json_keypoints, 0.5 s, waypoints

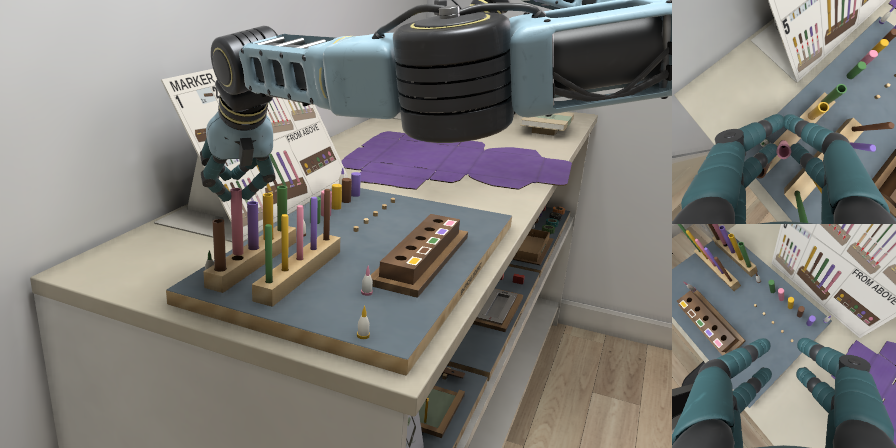R 518 -252 248, 38 39 -84, 71 -71 0, 27, tips 19 -22 131, 19 22 131, -19 22 131, -19 -22 131. L 668 172 162, 39 -38 -84, -71 -71 0, 0, tips 19 6 131, 19 -7 131, -19 -14 131, -19 14 131. Base. Camera 151 905 456, 41 -84 -37, -89 -45 3
{"right": {"points": [472.7, -298.8, 348.6, 501.7, -235.8, 247.9, 535.1, -269.1, 247.7], "thumb": [18.6, -21.6, 130.9], "index": [18.6, 21.8, 131.3], "middle": [-18.6, 21.8, 131.3], "ring": [-18.6, -22.1, 131.3]}, "left": {"points": [621.9, 217.5, 262.4, 661.1, 164.5, 161.6, 675.2, 178.7, 161.7], "thumb": [18.6, 6.0, 130.6], "index": [18.6, -7.2, 130.6], "middle": [-18.6, -14.1, 131.3], "ring": [-18.6, 14.1, 131.2]}, "base": [0.0, 0.0, 0.000]}

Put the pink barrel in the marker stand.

{"right": {"points": [472.4, -298.7, 348.7, 501.4, -235.9, 247.8, 534.8, -269.2, 247.8], "index": [18.6, 21.6, 131.4], "middle": [-18.6, 21.6, 131.4], "ring": [-18.6, -22.4, 131.4]}, "left": {"points": [569.9, 157.9, 356.9, 609.0, 104.9, 256.1, 623.1, 119.1, 256.1], "thumb": [18.5, 4.1, 129.9], "index": [18.6, -3.9, 129.1], "middle": [-18.6, -9.2, 129.8], "ring": [-18.6, 9.2, 129.8]}, "base": [0.0, 0.2, 0.000]}
